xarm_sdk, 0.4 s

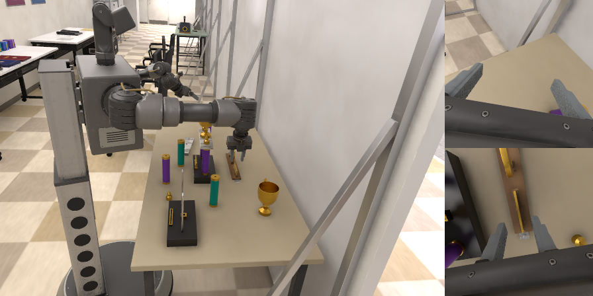R 591 -71 94, 8 18 -98, 95 -30 2, 40. L 570 530 220, 72 39 -57, 47 -88 0, 110. Base. Camera -73 -1170 786, 42 79 -45, 90 -43 7
right.set_servo_cartesian([591.1, -70.7, 94.5, 179.0, -11.5, 72.5])
right.set_gripper_position(309)
left.set_servo_cartesian([569.6, 529.8, 220.5, 179.9, -55.0, 28.2])
left.set_gripper_position(850)
base.move(0.0, 0.0, 0.0)

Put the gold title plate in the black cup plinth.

right.set_servo_cartesian([594.9, -63.2, 72.5, 180.2, -11.9, 70.8])
left.set_servo_cartesian([569.5, 529.4, 220.9, 179.9, -55.0, 28.2])
base.move(-0.1, 0.0, 0.0)
